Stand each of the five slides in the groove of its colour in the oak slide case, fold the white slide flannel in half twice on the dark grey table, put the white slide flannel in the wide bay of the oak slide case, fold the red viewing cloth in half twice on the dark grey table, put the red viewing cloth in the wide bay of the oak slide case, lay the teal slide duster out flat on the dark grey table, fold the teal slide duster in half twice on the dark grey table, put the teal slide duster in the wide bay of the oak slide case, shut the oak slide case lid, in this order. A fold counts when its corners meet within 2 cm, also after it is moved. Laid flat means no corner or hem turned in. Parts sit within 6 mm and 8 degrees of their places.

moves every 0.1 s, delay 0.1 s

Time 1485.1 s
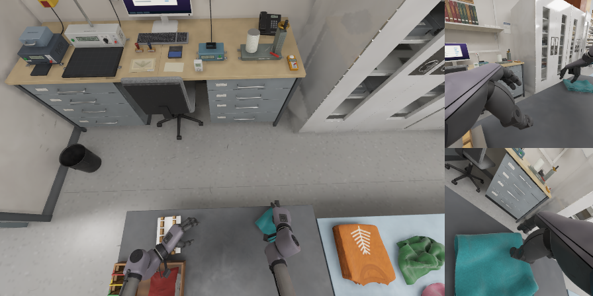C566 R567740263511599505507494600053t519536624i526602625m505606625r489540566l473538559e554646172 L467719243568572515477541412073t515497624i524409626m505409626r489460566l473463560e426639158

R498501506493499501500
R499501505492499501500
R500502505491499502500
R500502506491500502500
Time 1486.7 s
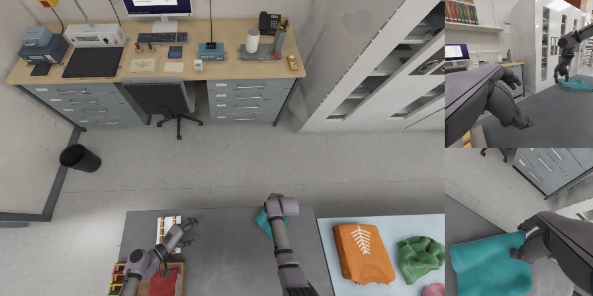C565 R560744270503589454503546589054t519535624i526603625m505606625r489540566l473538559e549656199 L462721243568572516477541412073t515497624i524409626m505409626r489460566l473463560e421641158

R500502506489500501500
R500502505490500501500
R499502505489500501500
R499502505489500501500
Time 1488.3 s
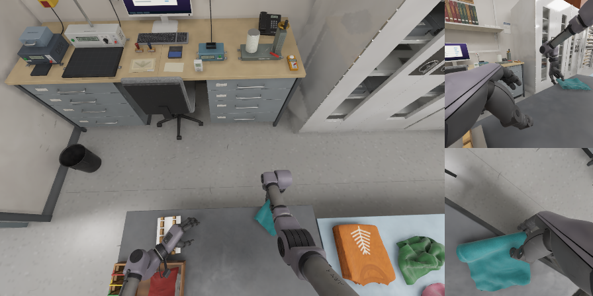C565 R560745274500557418500582557054t519535624i526603625m505606625r489540566l473538559e550651236 L462721243568572516477541412073t515497624i524409626m505409626r489460566l473463560e421641158

Ri500501500m500490501
Ri499491503m500490501
Ri499491503m500490501
Ri499491502m500491500
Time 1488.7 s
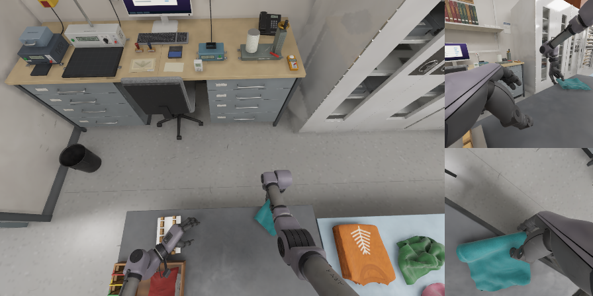C565 R560745274500557418500582557047t519535624i525598627m505596626r489540566l473538559e550651236 L462721243568572516477541412073t515497624i524409626m505409626r489460566l473463560e421641158

Ri499491502m500491500
Ri499490502m500491500
Ri499490501m500492500
Ri500495500m500493500
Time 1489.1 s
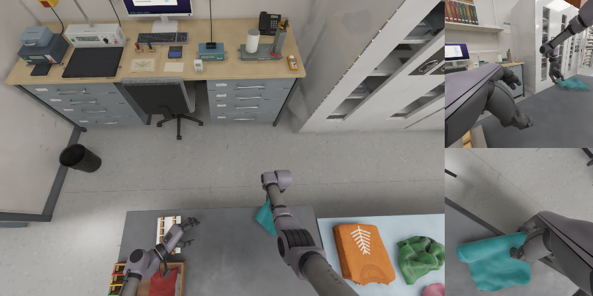C565 R560745274500557418500582557035t519536624i524587629m505584627r489540566l473538559e550651236 L462721243568572516477541412073t515497624i524409626m505409626r489460566l473463560e421641158

Ri500502500m500493500
Rt500499501i500504500m500493500
Ri500504500m500493500
Rm500493499
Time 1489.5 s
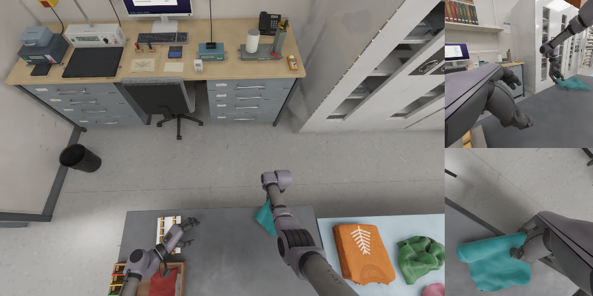C565 R560745274500557418500582557030t519535625i524584629m505575626r489540566l473538559e550651236 L462721243568572516477541412073t515497624i524409626m505409626r489460566l473463560e421641158

Ri500501500m500493499
Ri500502500m500494499
hold
hold
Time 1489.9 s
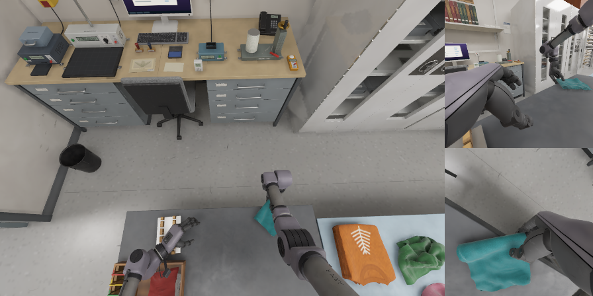C565 R560745275500557418500582557027t519534625i524585629m505567625r489540566l473538559e550651236 L462721243568572516477541412073t515497624i524409626m505409626r489460566l473463560e421641158

Rm500498500
Rm500498500
Rm500497499
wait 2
Rm500498499
hold
Rm500499500
Rm500500501
Rm500501501
R500501498m500502501
hold
Rm500502500
hold
R500500499503500500500m500500499
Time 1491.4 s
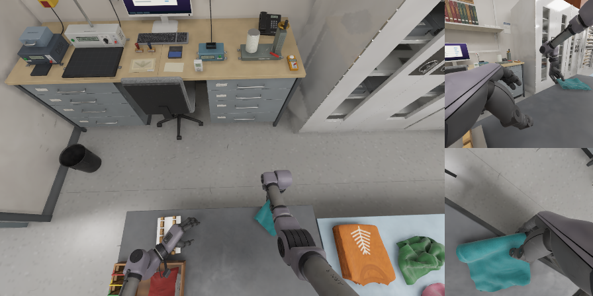C565 R560745274500557418500582557027t519534625i524586629m505567625r489540566l473538559e550651235 L462721243568572516477541412073t515497624i524409626m505409626r489460566l473463560e421641158

R499499500505500500500m500498500
R499498500506500500500
R500498501507500500500
R500498500507500500500
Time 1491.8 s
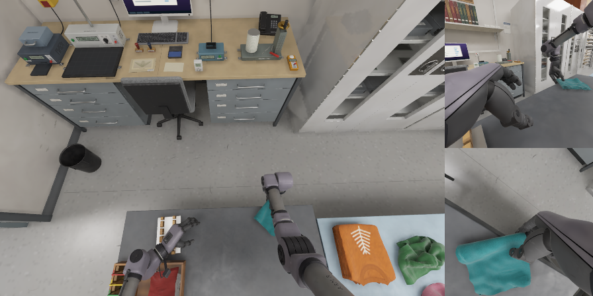C565 R560745275500563423500577563026t519534625i524586629m505566625r489540566l473538559e550653230 L462721243568572516477541412073t515497624i524409626m505409626r489460566l473463560e421641158

R500498500506500500500
R500498501506500501500
R500499500506500501500
R500499500
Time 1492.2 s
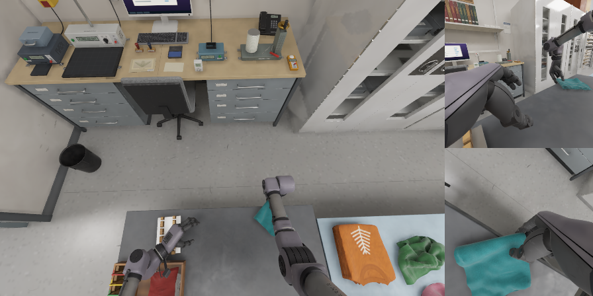C565 R560744275500570429500571570026t519534625i524586629m505566625r489540566l473538559e550654223 L462721243568572516477541412073t515497624i524409626m505409626r489460566l473463560e421641158

hold
hold
hold
hold
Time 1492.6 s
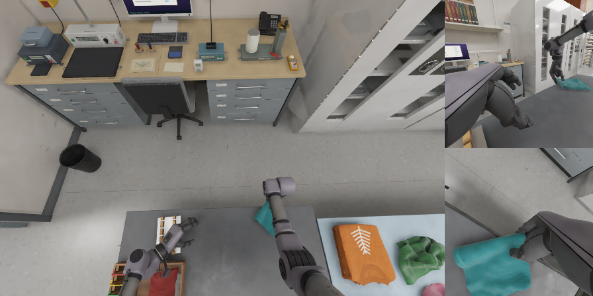C565 R560744275500572430500570572026t519534625i524586629m505566625r489540566l473538559e550655221 L462721243568572516477541412073t515497624i524409626m505409626r489460566l473463560e421641158

hold
R500500501
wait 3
Rt496504499i502515496m500496500
Rt496506499i501513496m500495500
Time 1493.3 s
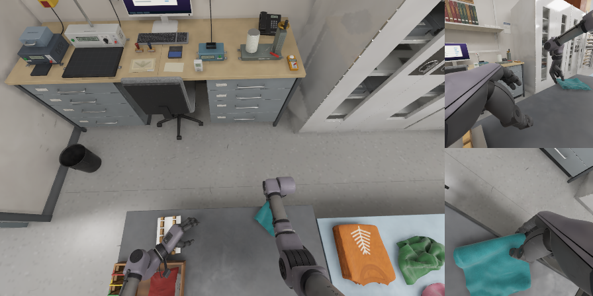C565 R560744275500572430500570572026t519534625i524586629m505566625r489540566l473538559e550655221 L462721243568572516477541412073t515497624i524409626m505409626r489460566l473463560e421641158

Ri501510497m500495500
Rt499504500i501505498m500495500
Rt499504500i501505498m500495500
Rt500505500m500494500
